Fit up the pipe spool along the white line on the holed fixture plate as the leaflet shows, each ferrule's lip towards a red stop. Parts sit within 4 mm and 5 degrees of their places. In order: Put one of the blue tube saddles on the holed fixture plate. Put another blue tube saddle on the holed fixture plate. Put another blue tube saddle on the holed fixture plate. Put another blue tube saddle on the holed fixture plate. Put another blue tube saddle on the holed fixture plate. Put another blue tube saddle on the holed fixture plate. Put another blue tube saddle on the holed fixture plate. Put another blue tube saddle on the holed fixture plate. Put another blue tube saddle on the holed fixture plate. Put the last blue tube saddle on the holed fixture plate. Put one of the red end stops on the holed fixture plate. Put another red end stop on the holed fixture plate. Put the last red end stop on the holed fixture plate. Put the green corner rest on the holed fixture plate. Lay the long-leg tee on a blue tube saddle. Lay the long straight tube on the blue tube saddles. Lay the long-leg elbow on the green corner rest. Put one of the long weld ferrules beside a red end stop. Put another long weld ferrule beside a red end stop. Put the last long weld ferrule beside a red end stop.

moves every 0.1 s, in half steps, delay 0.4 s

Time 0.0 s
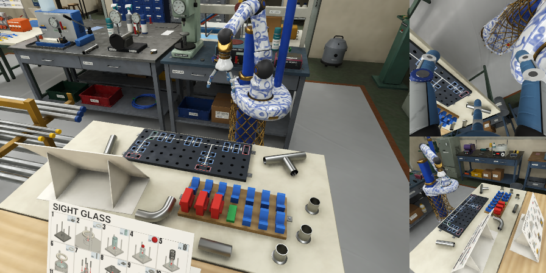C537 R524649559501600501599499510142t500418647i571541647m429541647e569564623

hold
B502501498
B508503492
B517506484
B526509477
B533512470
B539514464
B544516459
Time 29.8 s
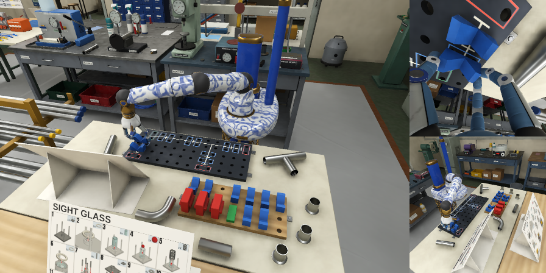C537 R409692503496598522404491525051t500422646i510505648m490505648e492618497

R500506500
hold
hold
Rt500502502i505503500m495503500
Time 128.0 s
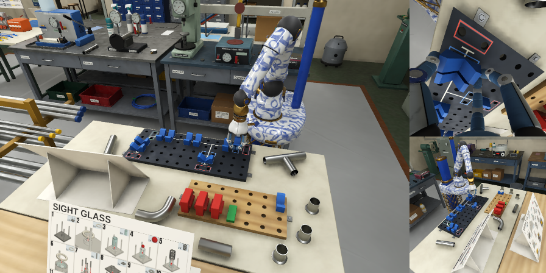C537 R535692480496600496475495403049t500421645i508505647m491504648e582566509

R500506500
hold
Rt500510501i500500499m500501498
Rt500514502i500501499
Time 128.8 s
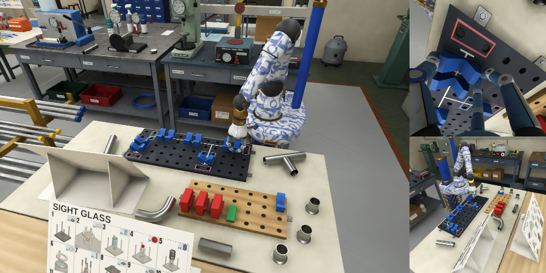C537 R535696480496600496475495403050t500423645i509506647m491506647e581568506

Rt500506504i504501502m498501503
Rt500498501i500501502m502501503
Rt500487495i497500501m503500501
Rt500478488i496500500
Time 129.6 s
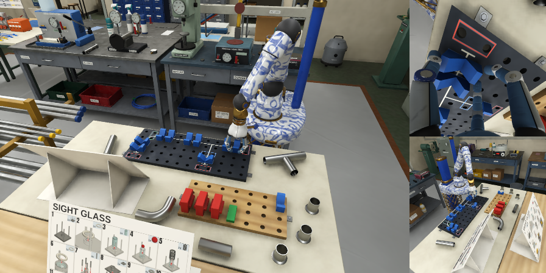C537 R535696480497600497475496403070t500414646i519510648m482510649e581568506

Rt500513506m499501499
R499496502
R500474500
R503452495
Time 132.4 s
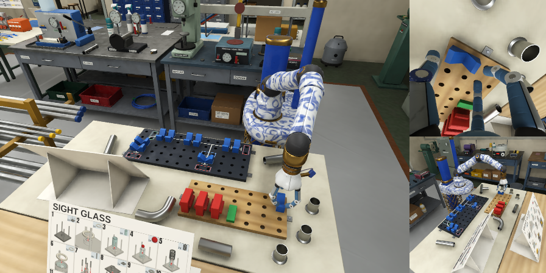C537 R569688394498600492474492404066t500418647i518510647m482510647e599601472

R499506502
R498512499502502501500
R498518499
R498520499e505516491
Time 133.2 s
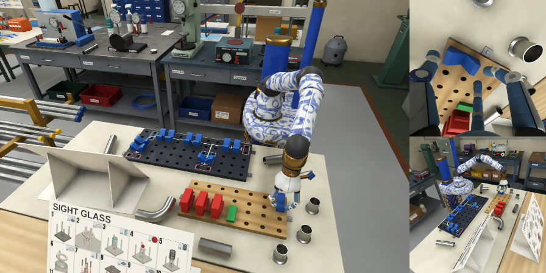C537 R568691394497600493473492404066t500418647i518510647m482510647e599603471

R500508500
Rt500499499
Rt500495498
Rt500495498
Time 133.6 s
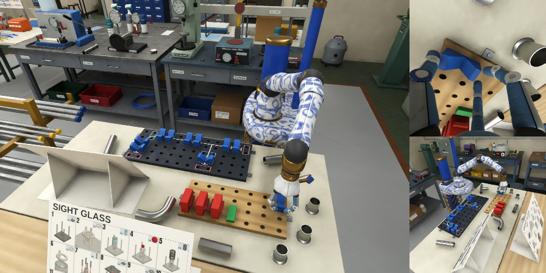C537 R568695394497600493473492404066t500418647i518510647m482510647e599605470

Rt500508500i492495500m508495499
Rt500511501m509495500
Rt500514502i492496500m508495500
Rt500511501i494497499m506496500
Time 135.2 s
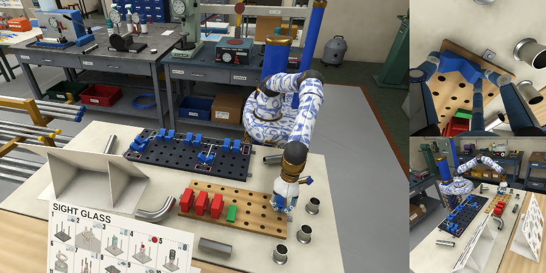C537 R568696394497600493473492404048t500422646i507505647m492505647e599605470

R499468502
hold
hold
hold
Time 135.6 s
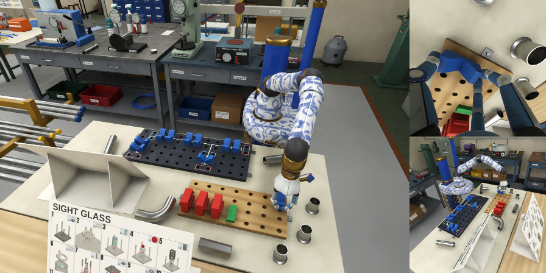C537 R568690394497600492473492404048t500422646i507505647m492505647e599602471

R488480519503490499500
R474462538503480499500
R458460559503470499500
R449468573503464499500
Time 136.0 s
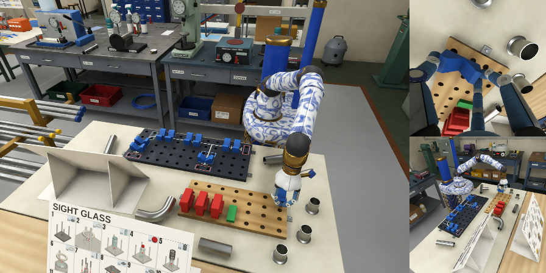C537 R568687394497600493473492404048t500422646i507505647m492505647e599601471

R446476578503462499500e479444541
R445480575502460501500
R449486573504460502500
R450490571504460500500
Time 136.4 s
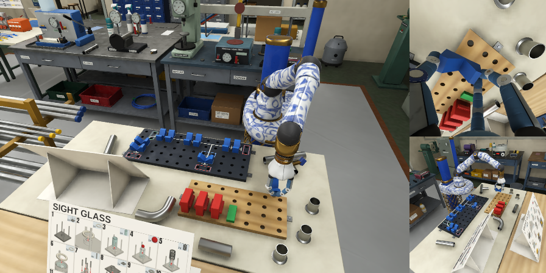C537 R560680405500600493493493400048t500422646i507505647m492505647e595590479

R451492569503460499500
R454494568503460499500
R452496567502460501500
R453496566503460499500
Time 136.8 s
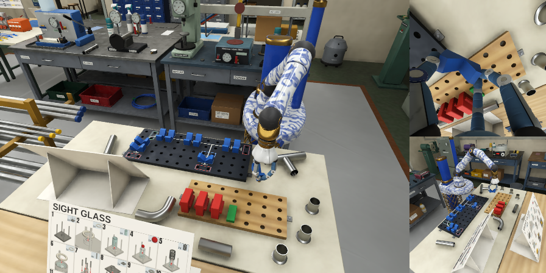C537 R550677421502600494523494403048t500422646i507505647m492505647e589581487

R453496566503462499500
R454498564502462501500
R454502567500460500500
R454502568501460498500e475488523
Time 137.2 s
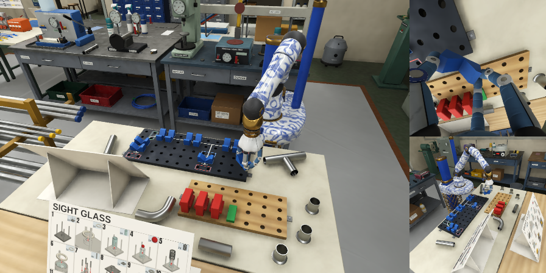C537 R540676435504600495550494414048t500422646i507505647m492505647e582574495

R451504569501460498500
R450506571500460500500
R446510574500460500500
R445514575500460500500
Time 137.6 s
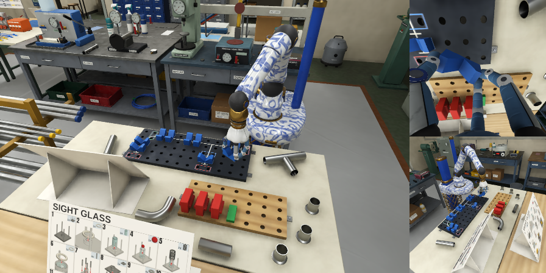C537 R530676449506600496573493432048t500422646i507505647m492505647e576571501

R444524579501460498500
R447534576501464498500
R464548553500476500500
R483554525499486502500
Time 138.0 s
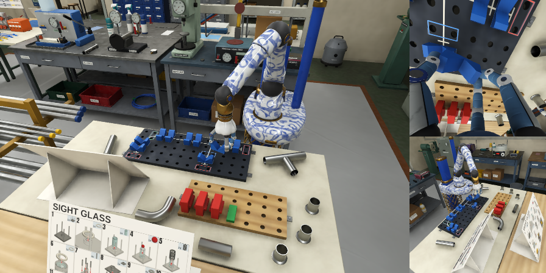C537 R519679465508600497589491456048t500422646i507505647m492505647e568569506

R494536508
hold
hold
hold
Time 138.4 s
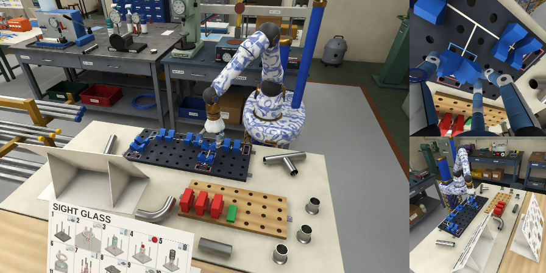C537 R511688476510599498596490474048t500422646i507505647m492505647e560572505

R501504498500500500500
R501508498
R500510500501500498500
R500512500
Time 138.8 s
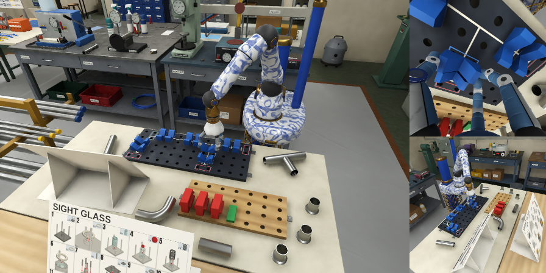C537 R511690477510600498596490475048t500422646i507505647m492505647e560573505

R500514500e497508487
R500516500
R500514500
R500512500
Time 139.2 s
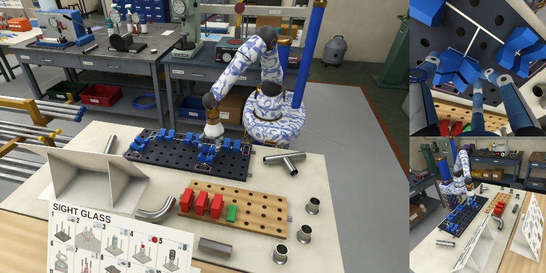C537 R511692477511599498596489475048t500422646i507505647m492505647e558574504

R500506500
hold
hold
Rt500499502i508504500m492504500
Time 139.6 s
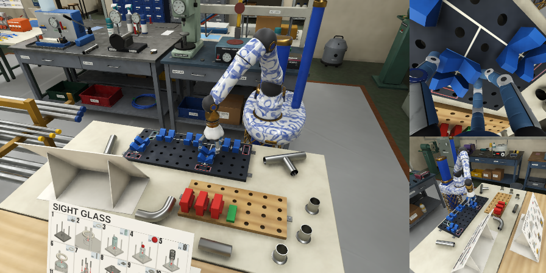C537 R511695476511599498596489475048t500422646i507505647m492505647e557575501

Rt500503503
Rt500504503i508504499m492504499
Rt500500502i508504499m492504499
Rt500496500i507504500m494503500
Rt500490496i503502501m497502501
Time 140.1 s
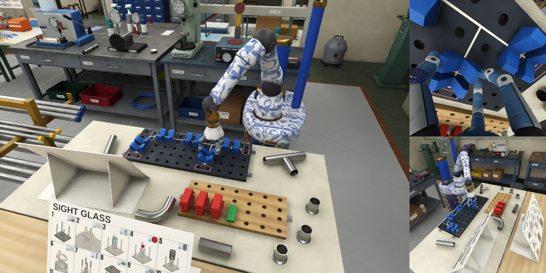C537 R511695476510599498596490475053t500419646i510506647m490506646e558575501

Rt500487492i500500501m500500501
R500502500498500499500i498499501
R500500500t500502500
Rt500510504
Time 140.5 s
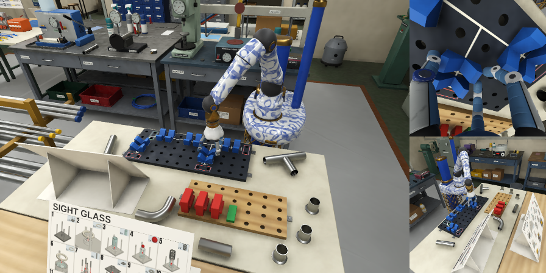C537 R511695477510599498596490475069t500416647i519511646m481511646e558575501

Rt500511505i500500499
hold
R500494500
R500472500
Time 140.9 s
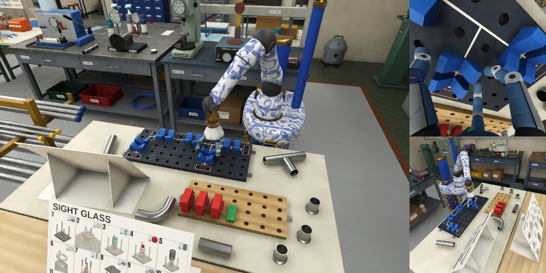C537 R511695476510599497596489475072t500409642i518510647m482511647e557575502

R503446495500502500500
R517434471500512500500
R534436443499524502500
R545452422499532502500
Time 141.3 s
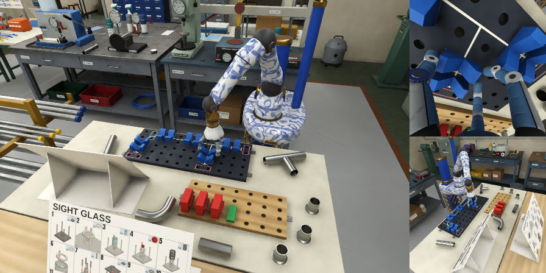C537 R511694476510599498596489475067t500417646i518510646m482510647e558574503

R550466411497536501500
R552476408497538501500
R548480410497538501500e536510474
R547484414496538500500e535512471
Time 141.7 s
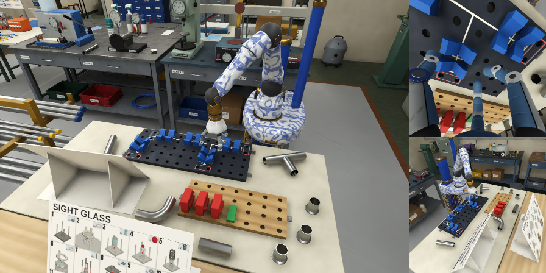C537 R516681468509600496593491464067t500417646i518511646m482510647e567570505

R547488416494538499500
R547490418494540499500
R546490420496540500500
R541492424496536500500
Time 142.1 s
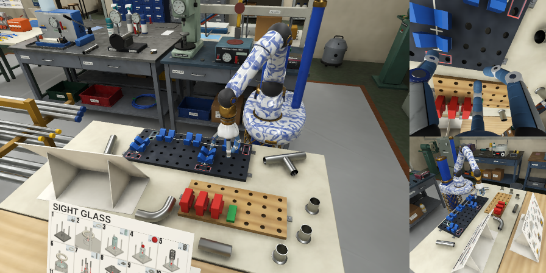C537 R526676449506600493579491440067t500417646i518511646m482510647e574572500

R537494432494532499500
R524496458496520498500
R509498487498508499500
hold
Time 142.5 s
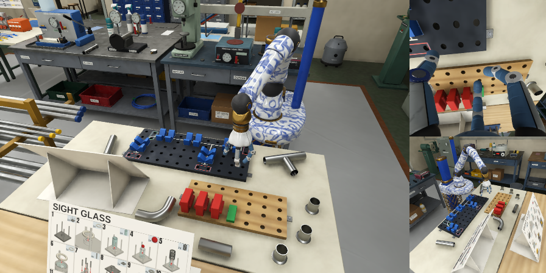C537 R536674432503599489559490420067t500417646i518511646m482510647e580575494

hold
hold
hold
B500498500
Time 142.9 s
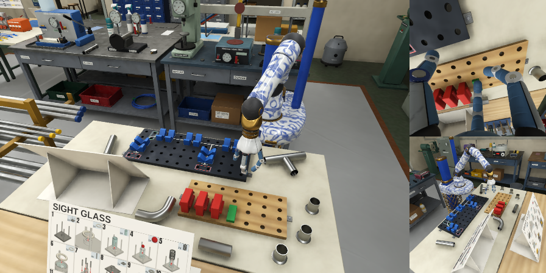C537 R540674424502599487548488413067t500417646i518511646m482510647e582577492

B500491500
B500480500
B500469501
B499461501
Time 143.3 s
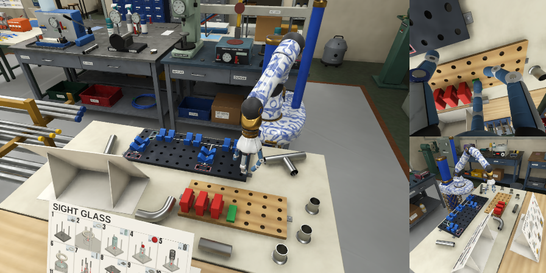C537 R540674424502599487548488413067t500417646i518511646m482510647e582577492

B499454501
B499449500
B499445501
B499443501
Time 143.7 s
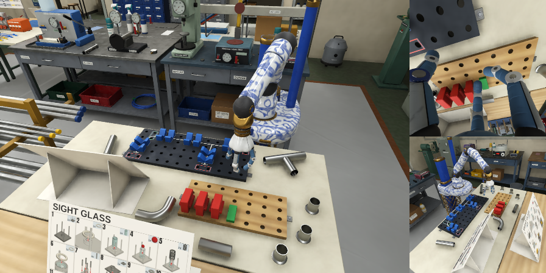C537 R528674428502599487549488413067t500417646i518511646m482510647e571577495

B500444501
B500447500
B499452501
B499458501
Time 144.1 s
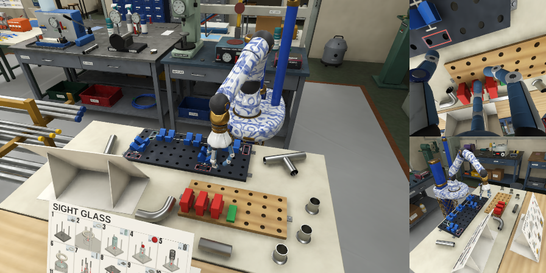C537 R507674434502599487549488414067t500417646i518511646m482510647e549577502

B500466501
B500475500
B500485500
hold
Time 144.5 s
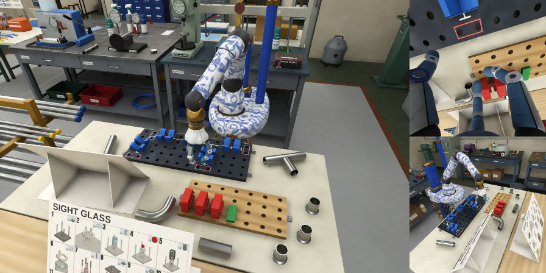C537 R487674440502599487549488414067t500417646i518511646m482510647e529577507

hold
hold
hold
hold
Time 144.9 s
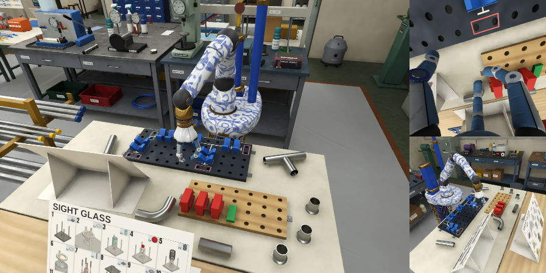C537 R480674442502599487549488414067t500417646i518511646m482510647e522577509

hold
R516498474498512499500
R529496448496526498500
R539496432496532498500
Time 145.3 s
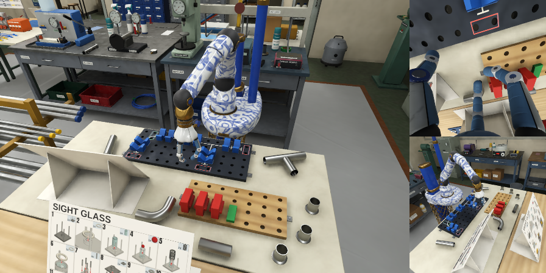C537 R480674441502599487549488414067t500417646i518511646m482510647e522577509

R538496430494534499500
R539496428494534499500
R539498428495534497500
R541500424493534496500
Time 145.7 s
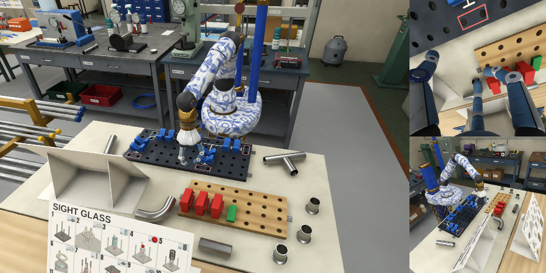C537 R485673432501599486535486407067t500417646i518511646m482510647e525580505

R540500422492534498500
R542500418492534498500
R546502416491534495500
R546504416491532495500
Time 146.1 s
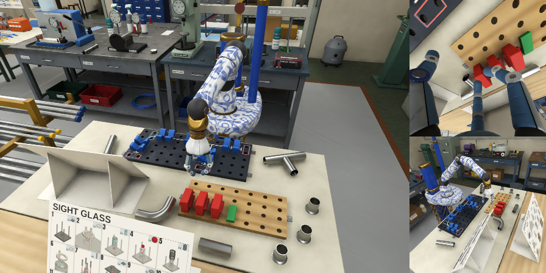C537 R493673417498598483511483402067t500417646i518511646m482510647e530588497

R541508420493528496500
R532518438493520496500
R520524456495514497500
R509516478
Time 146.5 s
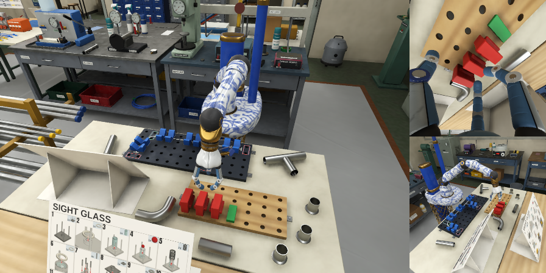C537 R502673399495598479486479403067t500417646i518511646m482510647e532601488

hold
hold
hold
R496500500499500497500
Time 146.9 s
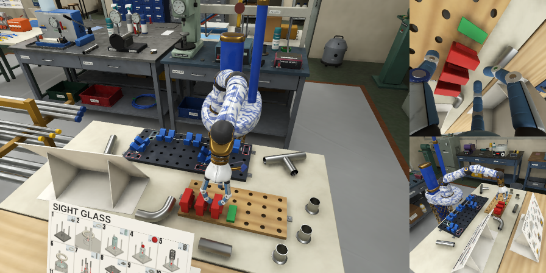C537 R507677389494597478474477406067t500417646i518511646m482510647e530612482

R494502499498500495500
R494508499
R498514499
R499522497
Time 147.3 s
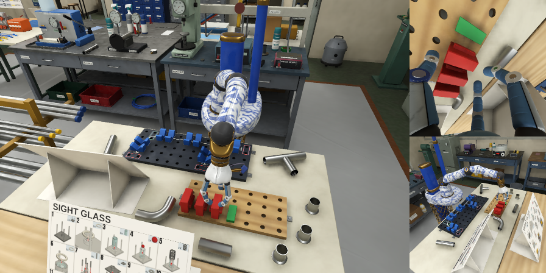C537 R507677389494597477474476406067t500417646i518511646m482510647e530612482

R499530497
R499534497
R499532497
R499526497
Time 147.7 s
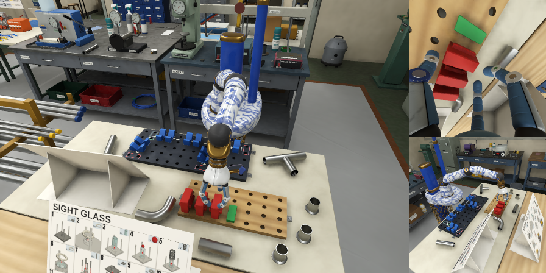C537 R506680388496597476474476406067t500417646i518511646m482510647e529613482

R498520499
R498510499
hold
hold
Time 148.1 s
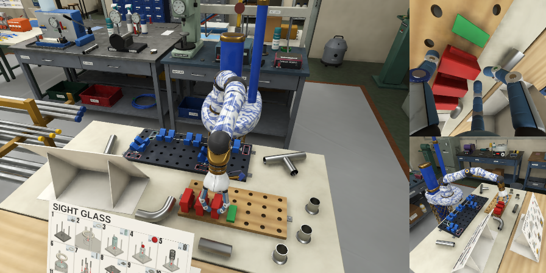C537 R506687388496597476474476406067t500417646i518511646m482510647e529616481

Rt500504501i492495501m508495500
Rt500512501
Rt500510500i492495500m508495500
Rt500509498i493495498m508495498
Rt500513499i490492496m510492497
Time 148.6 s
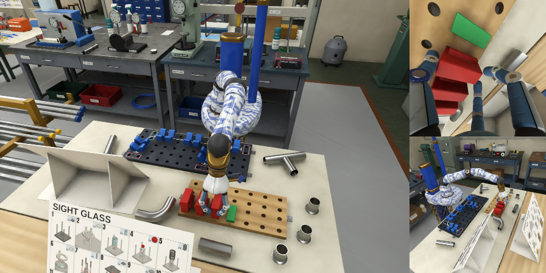C537 R506688388496597476474476406064t500418646i517510647m483510647e529617481

Rt500514501i489490494m511491496
Rt500515505i489488493m511489494
Rt500512506i490486491m509487492
Rt500512507i493485492m505487494
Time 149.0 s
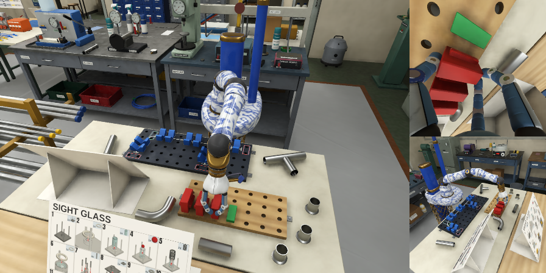C537 R506689388496597476474476406051t500424643i510508648m490507648e529617481

hold
R500500500
hold
R500500500500500500500
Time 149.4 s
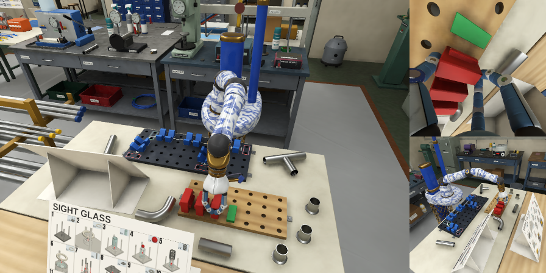C537 R506688388496597476474476406048t500421645i507505647m493505647e529617481

R500490500
R500478500
R500460500
R499452502e502492501
